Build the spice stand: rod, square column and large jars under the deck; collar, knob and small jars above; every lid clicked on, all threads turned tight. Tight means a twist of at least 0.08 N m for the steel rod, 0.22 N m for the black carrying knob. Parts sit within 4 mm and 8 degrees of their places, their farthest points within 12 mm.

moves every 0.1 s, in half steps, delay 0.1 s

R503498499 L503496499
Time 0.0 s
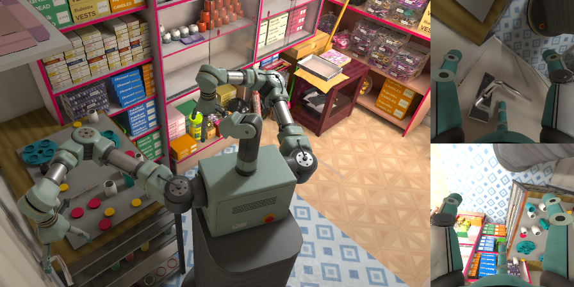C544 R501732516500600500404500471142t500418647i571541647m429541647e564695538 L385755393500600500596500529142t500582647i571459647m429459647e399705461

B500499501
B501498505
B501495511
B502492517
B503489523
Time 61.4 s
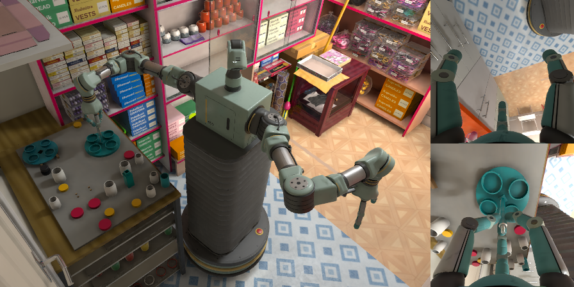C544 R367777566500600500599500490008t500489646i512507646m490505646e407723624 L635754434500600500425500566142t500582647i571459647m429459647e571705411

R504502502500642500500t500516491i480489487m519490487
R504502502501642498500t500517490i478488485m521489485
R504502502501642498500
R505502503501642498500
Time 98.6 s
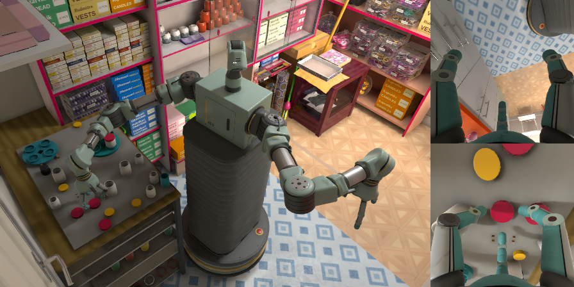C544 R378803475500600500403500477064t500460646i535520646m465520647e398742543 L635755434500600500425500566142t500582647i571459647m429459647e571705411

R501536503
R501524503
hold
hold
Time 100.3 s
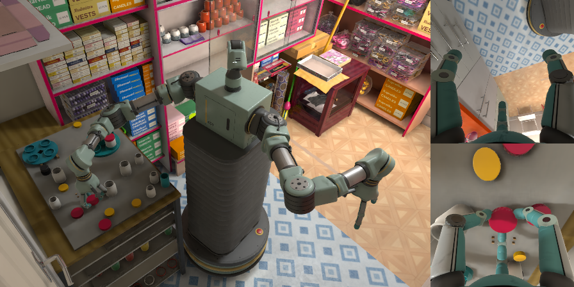C544 R379801475500600500403500477043t500472645i526515645m474514645e399743543 L635755434500600500425500566142t500582647i571459647m429459647e571705411

R534394563
R546420589
R557446604
R562468616
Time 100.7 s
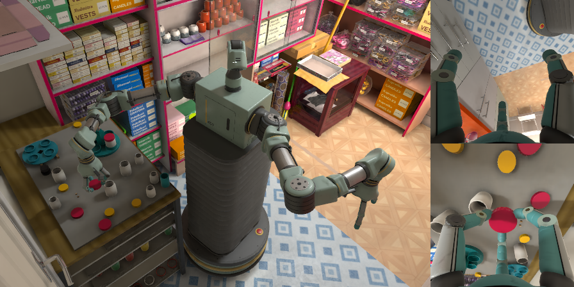C544 R384785484499600499403499477043t500472645i526515645m474514645e394734553 L635755434500600500425500566142t500582647i571459647m429459647e571705411

R567482620
R567488620e494492606
R568492619
R561492609
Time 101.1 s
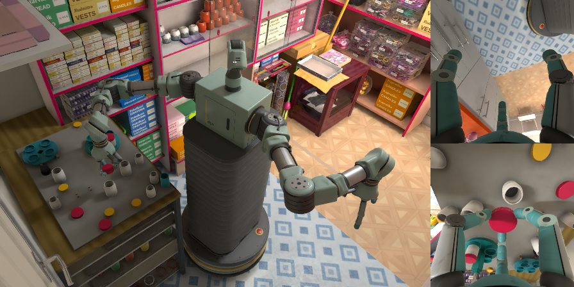C544 R395781503499600499403499477043t500472645i526515645m474514645e391730571 L635755434500600500425500566142t500582647i571459647m429459647e571705411

R556494597
R544494576
R531496557
R518496533
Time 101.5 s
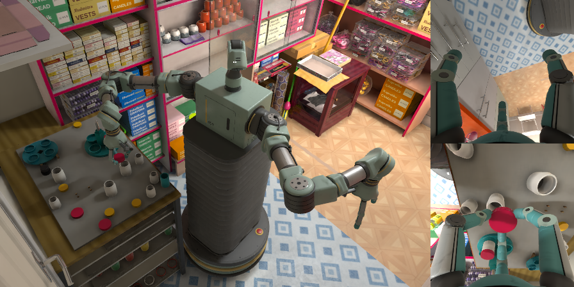C544 R403781518500600499403499477043t500472645i526515645m474514645e392728586 L635755434500600500425500566142t500582647i571459647m429459647e571705411

R509498518
Ri464478477m536481478
hold
hold
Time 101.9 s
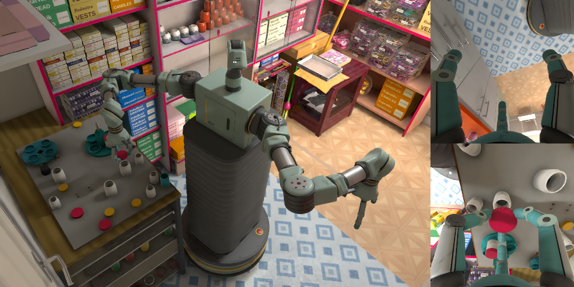C544 R405781520500600500403500477043t500472645i527515645m474515645e393728590 L635755434500600500425500566142t500582647i571459647m429459647e571705411

hold
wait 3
R501520503
R503544504
R503562504
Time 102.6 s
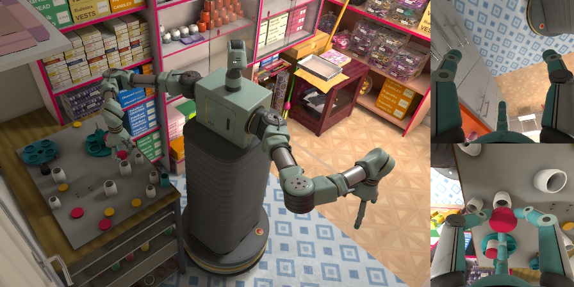C544 R405781520500600500403500477043t500472645i527515645m475515645e393728590 L635755434500600500425500566142t500582647i571459647m429459647e571705411

R503564504
R501554503
R501544503
R501526503
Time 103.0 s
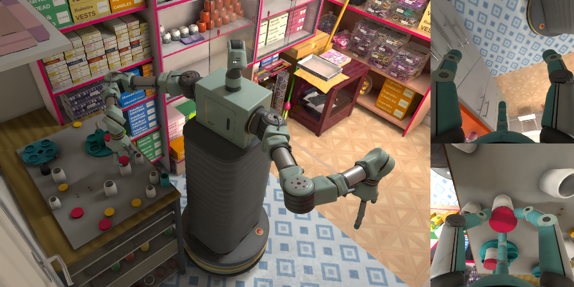C544 R405791521500600500403500477043t500472645i527515645m475515645e393733590 L635755434500600500425500566142t500582647i571459647m429459647e571705411

hold
hold
hold
hold
R499510502
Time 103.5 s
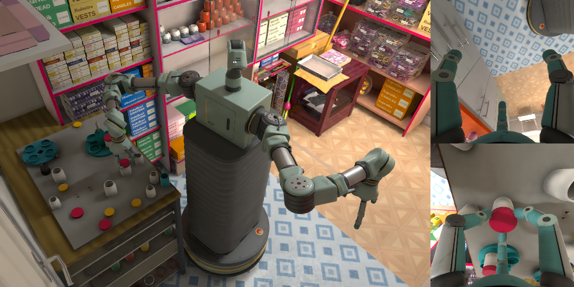C544 R405795521500600500403500477043t500472645i527515645m475515645e394735590 L635755434500600500425500566142t500582647i571459647m429459647e571705411

R499520502
R499528502
R501528503
R501528503
